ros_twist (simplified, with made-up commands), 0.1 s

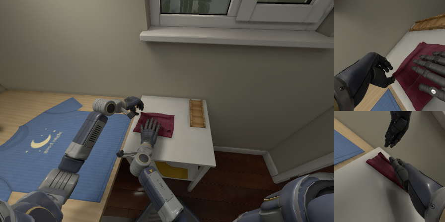R 476 73 796, 44 -7 -90, 89 -13 44, 30, tips 56 104 74, 26 143 97, 5 154 102, -18 145 98, -40 123 85. L 602 126 886, 21 -13 -97, -81 53 -25, 20, tips 15 -29 125, 21 -64 125, 4 -64 126, -13 -65 122, -28 -67 109. Base. Camera 112 -3 1423, 67 -4 -74, -6 -100 0

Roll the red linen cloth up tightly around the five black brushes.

right_twist: {linear: {x: 0.036, y: 0.015, z: -0.089}, angular: {x: -0.03, y: 0.00, z: -0.19}}
right_gripper: {position: 0.030}
right_thumb: {thumb_x: 0.000, thumb_y: 0.000, thumb_z: 0.000}
right_index: {index_x: 0.000, index_y: 0.000, index_z: 0.000}
right_middle: {middle_x: 0.000, middle_y: 0.000, middle_z: 0.000}
right_ring: {ring_x: 0.000, ring_y: 0.000, ring_z: 0.000}
right_little: {little_x: 0.000, little_y: 0.000, little_z: 0.000}
left_twist: {linear: {x: 0.000, y: 0.000, z: 0.000}, angular: {x: 0.00, y: 0.00, z: 0.00}}
left_gripper: {position: 0.020}
left_thumb: {thumb_x: 0.000, thumb_y: 0.000, thumb_z: 0.000}
left_index: {index_x: 0.000, index_y: 0.000, index_z: 0.000}
left_middle: {middle_x: 0.000, middle_y: 0.000, middle_z: 0.000}
left_ring: {ring_x: 0.000, ring_y: 0.000, ring_z: 0.000}
left_little: {little_x: 0.000, little_y: 0.000, little_z: 0.000}
cmd_vel: {linear: {x: 0.000, y: 0.000}, angular: {z: 0.00}}
